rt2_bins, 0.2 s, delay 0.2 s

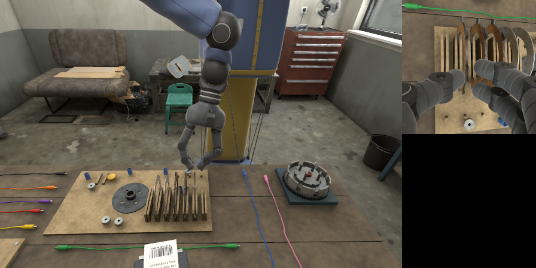R 775 -209 165, 39 -18 -90, -2 -98 19, 9, tips 0 -16 176, 15 15 178, -15 15 178. Base. Camera 1228 -190 579, -82 -1 -57, -2 100 1

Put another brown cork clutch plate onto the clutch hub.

0 131 128 121 128 128 128 240 128 128 128 128 128 128 128 128 128 128 128 128
